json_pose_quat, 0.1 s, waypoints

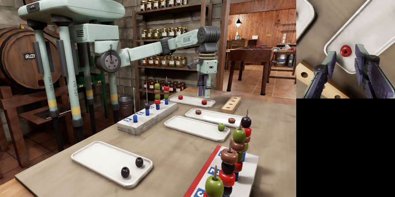R 693 123 68, 0 0 -100, -69 72 0, 32. Base. Camera 942 -661 291, -55 78 -29, 82 57 -3
{"arm": {"position": [0.693, 0.123, 0.068], "rotation": [0.000, 0.373, -0.928, -0.001], "gripper": 0.032}, "base": [0.000, 0.000, 0.000]}

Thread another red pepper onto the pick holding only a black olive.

{"arm": {"position": [0.693, 0.123, 0.058], "rotation": [-0.002, 0.373, -0.928, 0.000]}, "base": [-0.001, 0.000, 0.000]}
